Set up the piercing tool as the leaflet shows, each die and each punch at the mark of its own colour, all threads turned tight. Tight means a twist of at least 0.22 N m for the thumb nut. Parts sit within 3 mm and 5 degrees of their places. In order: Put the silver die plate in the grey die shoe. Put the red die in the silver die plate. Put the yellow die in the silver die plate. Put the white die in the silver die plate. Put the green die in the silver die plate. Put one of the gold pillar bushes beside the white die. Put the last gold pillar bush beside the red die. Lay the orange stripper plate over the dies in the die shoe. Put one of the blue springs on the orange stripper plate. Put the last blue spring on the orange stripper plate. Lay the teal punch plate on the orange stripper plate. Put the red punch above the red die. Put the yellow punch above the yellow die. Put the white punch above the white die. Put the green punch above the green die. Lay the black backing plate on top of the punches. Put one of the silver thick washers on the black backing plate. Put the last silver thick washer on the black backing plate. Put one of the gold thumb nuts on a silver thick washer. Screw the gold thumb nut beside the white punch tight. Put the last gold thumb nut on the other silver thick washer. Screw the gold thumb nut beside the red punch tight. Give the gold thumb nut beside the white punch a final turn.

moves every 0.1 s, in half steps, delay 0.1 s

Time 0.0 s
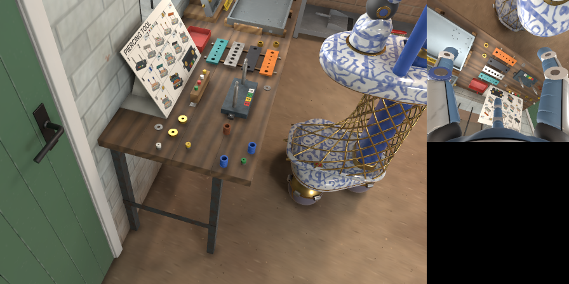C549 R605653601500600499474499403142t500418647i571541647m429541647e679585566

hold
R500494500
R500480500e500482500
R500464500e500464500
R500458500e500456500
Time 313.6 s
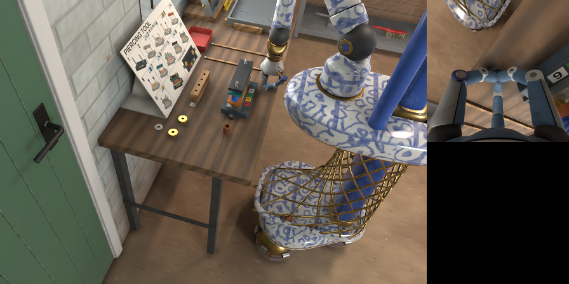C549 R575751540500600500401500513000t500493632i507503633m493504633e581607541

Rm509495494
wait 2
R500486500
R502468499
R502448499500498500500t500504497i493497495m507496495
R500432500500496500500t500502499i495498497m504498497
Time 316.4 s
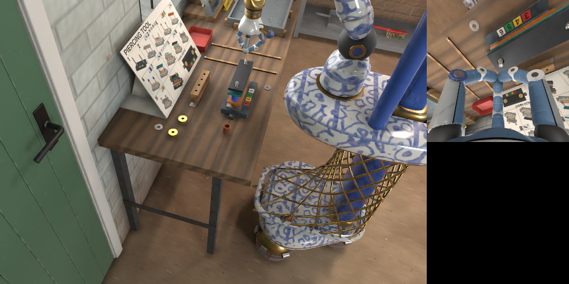C549 R549708541499600500402499478006t500487633i509506633m491505633e582584499

R558536499
R558540498
R553544497502500499500t500499499
R549550499i501500500
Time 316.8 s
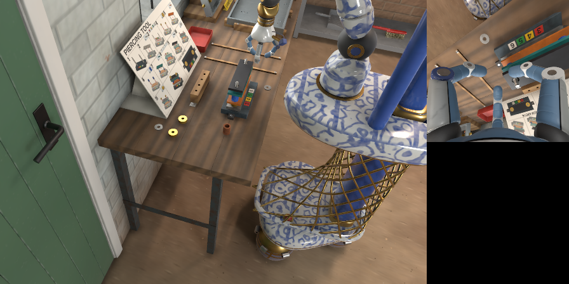C549 R563717540500600500402500478042t500470633i525515633m475514633e584584504

R543556499
R539558499
R530562498
R523566499
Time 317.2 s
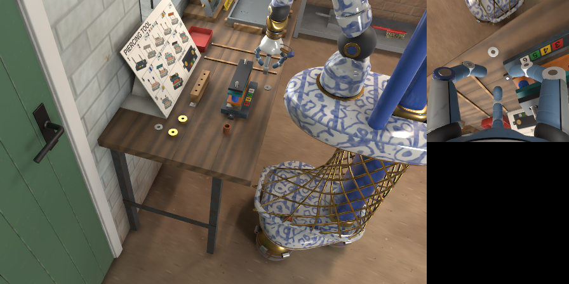C549 R571728540500600500402500478042t500471633i526515633m475514633e582588513

R515566500501500502500
R511564500
R507552501
R503538501
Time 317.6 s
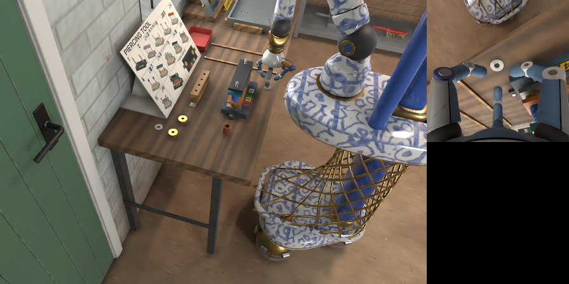C549 R575743540500600500402500478042t500471633i526515633m475514633e581598530

R500520500
R500506500
hold
hold
hold
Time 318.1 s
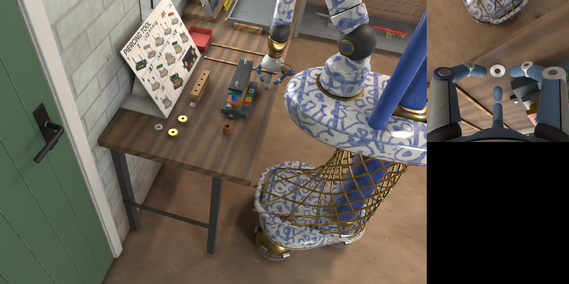C549 R575747540500600500402500478042t500471633i526515633m475514633e580603536

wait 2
R500502500
R500506500
R500510500
R501512502
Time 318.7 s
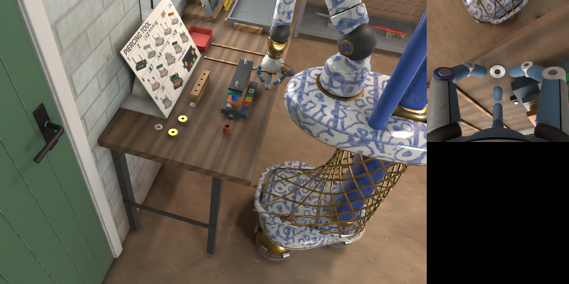C549 R575748540500600500402500478042t500471633i526515633m475514633e580603536

R503512501
R502510499
R500508500
R500506500
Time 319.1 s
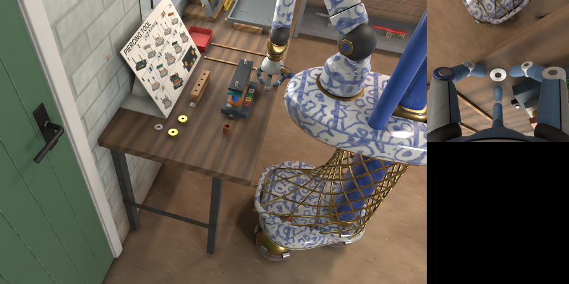C549 R575750540500600500402500478042t500471633i526515633m475514633e580606539

R500506500
R500504500
R500504500
R500506500
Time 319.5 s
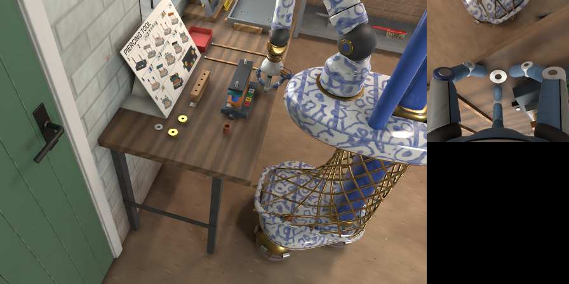C549 R575752540500600500402500478042t500471633i526515633m475514633e580607540

R500506500
R500500500
Ri499500500
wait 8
R500502500t500504500i497498500m503498500
Rt500505500i496497500m504498500
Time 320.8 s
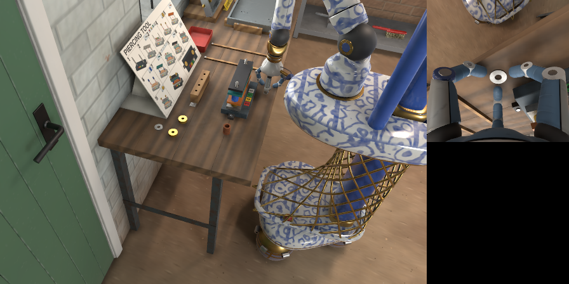C549 R575752540500600500402500478042t500471632i525515632m475514633e580608540

Rt500505500m504498500
Rt500503500i496498500m504498500
Rt500502500i496498500m504498500
Rt500502500i496498500m504498500
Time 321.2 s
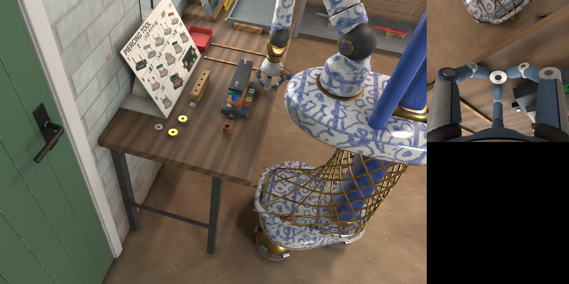C549 R575752540500600500402500478032t500476632i521512632m479512632e580608540

Rt500503500i496498500m504498500
Ri496498500m504498500
Rt500500501i499499500m504498500
Rt500500499i498499499m502499499
